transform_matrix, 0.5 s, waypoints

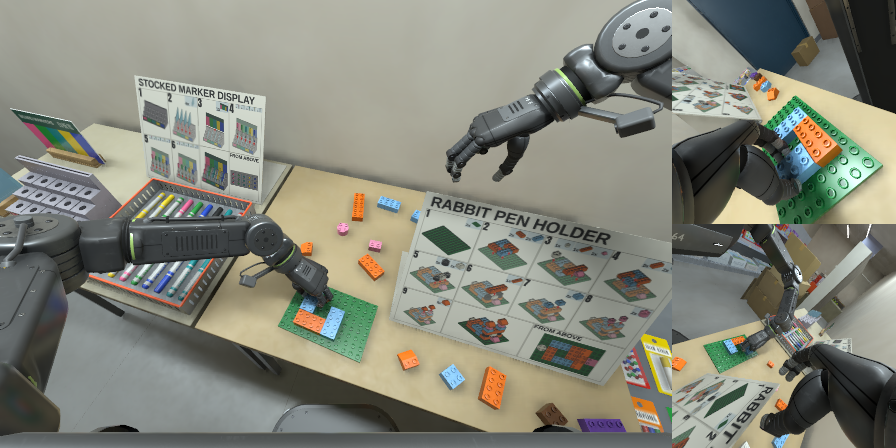R 450 -220 330, 0 1 -100, 7 100 1, 51, tips 13 7 105, 20 71 105, 6 71 105, -8 34 56, -18 33 50. L 377 53 30, 1 0 -100, 40 92 0, 26, tips 13 -20 104, 20 -59 105, 5 -59 105, -8 -36 47, -18 -35 43. Base. Head 0 52. Camera 129 -1 612, 62 0 -78, 0 -100 0
right matrix: -0.998 0.068 -0.001 0.450 0.068 0.998 0.007 -0.220 0.001 0.007 -1.000 0.330; gripper: 0.051; thumb: 0.013 0.007 0.105; index: 0.020 0.071 0.105; middle: 0.006 0.071 0.105; ring: -0.008 0.034 0.056; little: -0.018 0.033 0.050
left matrix: -0.917 0.399 0.014 0.377 0.399 0.917 -0.003 0.053 -0.014 0.003 -1.000 0.030; gripper: 0.026; thumb: 0.013 -0.020 0.104; index: 0.020 -0.059 0.105; middle: 0.005 -0.059 0.105; ring: -0.008 -0.036 0.047; little: -0.018 -0.035 0.043
base: 0.000 0.000 0.000
head: 0.000 0.900

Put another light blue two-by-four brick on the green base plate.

right matrix: -0.998 0.068 -0.001 0.450 0.068 0.998 0.007 -0.220 0.002 0.007 -1.000 0.330; thumb: 0.013 0.008 0.105; ring: -0.008 0.034 0.055
left matrix: -0.917 0.400 0.013 0.377 0.400 0.917 -0.002 0.053 -0.013 0.004 -1.000 0.039; gripper: 0.036; thumb: 0.013 -0.014 0.104; index: 0.020 -0.064 0.105; middle: 0.005 -0.064 0.105; ring: -0.008 -0.036 0.048; little: -0.018 -0.035 0.044
head: 0.003 0.903
